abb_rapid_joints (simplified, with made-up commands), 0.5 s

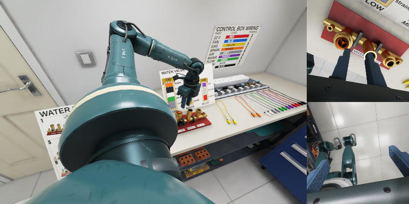R joints -6 124 35 121 -47 92 -135, 308 -280 368, 0 0 -100, 0 -100 0, 110. L joints -14 112 -3 108 -74 68 -58, 370 451 159, 0 -1 -100, 97 25 0, 28. Torso joints 413. Base. Head 71 38. Camera 57 82 533, 26 74 -62, 95 -33 0
T_ROB_R: MoveAbsJ [-5.7,124.2,34.7,121.0,-47.2,92.4,-135.5], v10, fine, tool0;
T_ROB_R: g_MoveTo 110.0;
T_ROB_L: MoveAbsJ [-13.7,111.9,-2.5,108.2,-73.5,67.9,-58.5], v10, fine, tool0;
T_ROB_L: g_MoveTo 28.4;
Set_torso [413.2];
Set_base [0.0,0.0,0.0];
Set_head [71.0,38.2];

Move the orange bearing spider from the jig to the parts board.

T_ROB_L: MoveAbsJ [-3.4,109.1,-11.0,111.5,-76.4,70.0,-78.4], v100, fine, tool0;
